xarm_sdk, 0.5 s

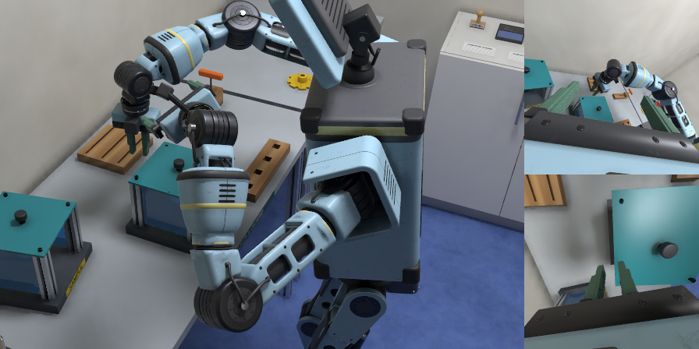R 541 -33 223, 0 0 -100, -100 2 0, 24. L 377 196 529, 61 -74 -29, -63 -68 39, 110. Base. Camera -10 1374 1325, 13 -77 -62, -98 -19 3
right.set_servo_cartesian([540.9, -33.1, 223.0, -179.7, -0.1, -91.3])
right.set_gripper_position(183)
left.set_servo_cartesian([377.4, 196.0, 529.5, 126.8, -60.9, 6.6])
left.set_gripper_position(850)
base.move(0.0, 0.0, 0.0)

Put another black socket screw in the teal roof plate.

right.set_servo_cartesian([560.4, -155.0, 210.7, -180.0, -0.6, -51.9])
left.set_servo_cartesian([377.6, 195.9, 529.8, 126.9, -60.9, 6.5])
base.move(0.0, -0.2, 0.0)
